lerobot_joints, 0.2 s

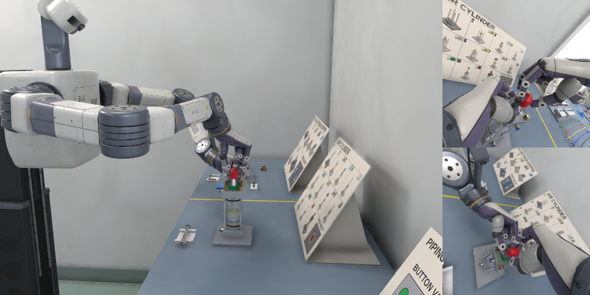R joints 85 30 -85 101 70 -60 28, 559 3 210, 0 0 -100, 69 73 0, 16, tips 15 31 124, 25 61 125, 5 64 125, -10 43 56, -22 41 51. L joints 80 46 -112 105 125 16 33, 561 14 179, -1 -95 -30, -100 0 1, 1, tips 17 -36 124, 17 -58 125, 7 -45 62, -10 -43 56, -22 -42 51. Torso joints 714. Base. Camera 644 -1139 517, -10 97 -20, 99 10 -1
{"right_j1.pos": 85.1, "right_j2.pos": 30.2, "right_j3.pos": -85.3, "right_j4.pos": 101.2, "right_j5.pos": 69.6, "right_j6.pos": -59.5, "right_j7.pos": 28.2, "right_grip.pos": 17, "right_thumb_x.pos": 14.6, "right_thumb_y.pos": 31.2, "right_thumb_z.pos": 123.5, "right_index_x.pos": 24.6, "right_index_y.pos": 60.8, "right_index_z.pos": 124.9, "right_middle_x.pos": 5.2, "right_middle_y.pos": 63.9, "right_middle_z.pos": 125.4, "right_ring_x.pos": -10.5, "right_ring_y.pos": 42.7, "right_ring_z.pos": 55.9, "right_little_x.pos": -21.9, "right_little_y.pos": 41.5, "right_little_z.pos": 50.9, "left_j1.pos": 80.5, "left_j2.pos": 45.6, "left_j3.pos": -111.5, "left_j4.pos": 105.5, "left_j5.pos": 125.0, "left_j6.pos": 16.1, "left_j7.pos": 33.4, "left_grip.pos": 1, "left_thumb_x.pos": 16.8, "left_thumb_y.pos": -35.8, "left_thumb_z.pos": 124.3, "left_index_x.pos": 16.7, "left_index_y.pos": -58.4, "left_index_z.pos": 125.3, "left_middle_x.pos": 6.7, "left_middle_y.pos": -44.8, "left_middle_z.pos": 62.1, "left_ring_x.pos": -10.3, "left_ring_y.pos": -42.8, "left_ring_z.pos": 56.2, "left_little_x.pos": -22.0, "left_little_y.pos": -42.2, "left_little_z.pos": 50.8, "t1.pos": 713.9, "forward.pos": 0.0, "left.pos": 0.0, "turn_left.pos": 0.0}

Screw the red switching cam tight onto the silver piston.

{"right_j1.pos": 85.3, "right_j2.pos": 29.1, "right_j3.pos": -86.1, "right_j4.pos": 103.9, "right_j5.pos": 60.5, "right_j6.pos": -65.3, "right_j7.pos": 46.2, "right_grip.pos": 2, "right_thumb_x.pos": 19.9, "right_thumb_y.pos": 60.5, "right_thumb_z.pos": 110.7, "right_index_x.pos": 21.6, "right_index_y.pos": 46.9, "right_index_z.pos": 119.7, "right_middle_x.pos": 5.0, "right_middle_y.pos": 45.9, "right_middle_z.pos": 117.4, "right_ring_x.pos": -10.7, "right_ring_y.pos": 42.7, "right_ring_z.pos": 55.6, "right_little_x.pos": -21.1, "right_little_y.pos": 40.6, "right_little_z.pos": 51.8, "left_j1.pos": 80.3, "left_j2.pos": 44.9, "left_j3.pos": -111.9, "left_j4.pos": 105.2, "left_j5.pos": 125.3, "left_j6.pos": 16.7, "left_j7.pos": 33.1, "left_grip.pos": 0, "left_thumb_x.pos": 21.1, "left_thumb_y.pos": -61.3, "left_thumb_z.pos": 113.9, "left_index_x.pos": 21.3, "left_index_y.pos": -31.7, "left_index_z.pos": 112.6, "left_middle_x.pos": 6.6, "left_middle_y.pos": -44.9, "left_middle_z.pos": 62.2, "left_ring_x.pos": -10.5, "left_ring_y.pos": -43.1, "left_ring_z.pos": 56.1, "left_little_x.pos": -21.6, "left_little_y.pos": -42.2, "left_little_z.pos": 50.7, "t1.pos": 717.0, "forward.pos": 0.0, "left.pos": 0.0, "turn_left.pos": 0.0}
